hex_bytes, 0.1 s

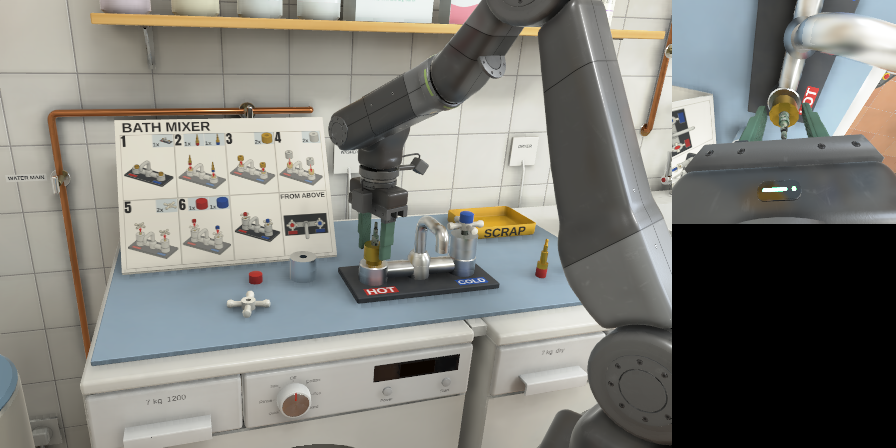R 82 385 895, 0 100 0, 56 0 -83, 50. Base. Camera 471, 1 36 93, 100 -3 0

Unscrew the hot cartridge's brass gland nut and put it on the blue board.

80A7F67FD7FF801A6B8B9800800800
